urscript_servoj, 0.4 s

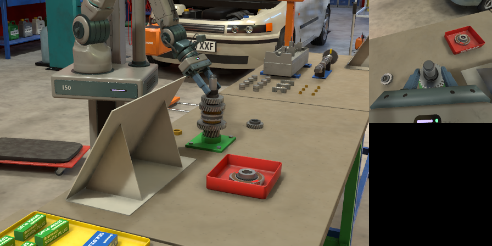R joints -56 28 9 129 8 -22 -9, 296 487 994, 30 64 -71, 90 -44 -1, 54. Torso joints 592. Base. Camera 2010 658 1420, -94 -14 -30, -15 99 1
servoj([-0.9754, 0.4955, 0.1632, 2.2517, 0.1311, -0.3874, -0.1632])
rq_move(129)
set_torso([0.592])
set_base([0.000, 0.000, 0.0000])

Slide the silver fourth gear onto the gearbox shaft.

servoj([-0.9913, 0.3817, 0.1931, 2.3990, 0.1398, -0.4197, -0.1533])
rq_move(118)
set_base([0.000, 0.000, -0.0003])
